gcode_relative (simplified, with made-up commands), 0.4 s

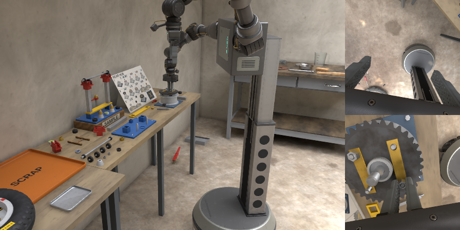R 384 -581 123, 0 0 -100, -87 48 0, 12. L 449 374 541, 0 0 -100, 0 -100 0, 110. Base. Camera 570 1728 785, -8 -93 -35, -100 9 0

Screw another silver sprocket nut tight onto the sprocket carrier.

T1 G91 G1 X0.0 Y0.0 Z0.0 A0.0 B-0.1 C-34.0 S0.2
